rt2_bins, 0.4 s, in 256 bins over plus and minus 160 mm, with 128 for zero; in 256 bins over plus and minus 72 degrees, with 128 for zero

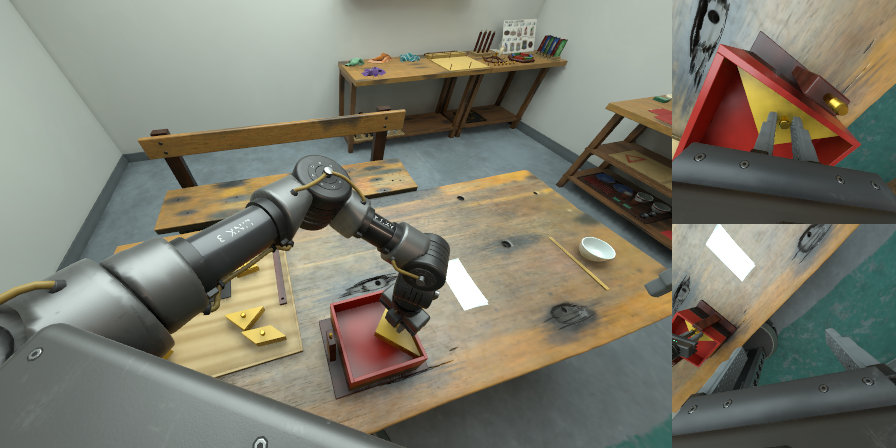R 433 -461 1209, 0 0 -100, 0 -100 0, 110. L 402 -66 889, 0 0 -100, -59 -81 0, 21. Base. Head 16 48. Camera 126 21 1553, 64 18 -74, 27 -96 0

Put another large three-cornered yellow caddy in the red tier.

0 128 128 128 128 128 128 0 128 128 142 128 128 128 207 128 128 128 128 128
